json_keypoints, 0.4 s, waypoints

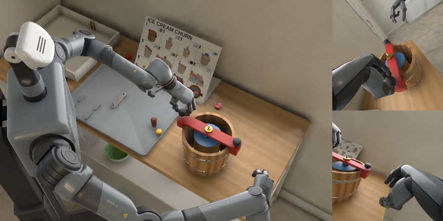R 694 -236 243, 5 49 -87, 68 62 38, 39, tips 17 19 124, 26 75 125, 6 75 124, -13 40 67. L 533 135 253, 1 1 -100, -84 54 0, 25, tips 16 -23 123, 25 -65 124, 6 -64 125, -14 -43 57. Base. Camera 260 -834 1572, 13 59 -79, 97 -23 -2
{"right": {"points": [688.3, -294.2, 347.6, 673.6, -254.2, 231.6, 714.1, -217.5, 254.2], "thumb": [17.0, 19.1, 123.7], "index": [26.1, 74.6, 124.6], "middle": [5.6, 74.8, 124.3], "ring": [-13.1, 40.4, 66.9]}, "left": {"points": [532.2, 133.6, 373.1, 514.0, 146.7, 253.0, 552.2, 122.4, 253.1], "thumb": [16.3, -22.6, 123.5], "index": [25.2, -65.3, 124.4], "middle": [5.6, -63.6, 124.8], "ring": [-13.5, -42.8, 57.1]}, "base": [0.0, 0.0, 0.000]}

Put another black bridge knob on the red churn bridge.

{"right": {"points": [688.8, -293.9, 346.6, 674.0, -254.0, 230.6, 714.5, -217.1, 253.3], "thumb": [17.1, 18.9, 123.7], "index": [26.0, 74.7, 124.6], "middle": [5.6, 74.9, 124.3], "ring": [-13.1, 40.4, 67.4]}, "left": {"points": [532.1, 133.6, 365.1, 520.6, 142.6, 245.0, 545.7, 126.5, 245.1], "thumb": [17.3, -30.1, 122.4], "index": [25.2, -62.3, 123.6], "middle": [5.6, -59.5, 123.5], "ring": [-13.2, -41.1, 57.8]}, "base": [0.0, 0.0, 0.001]}
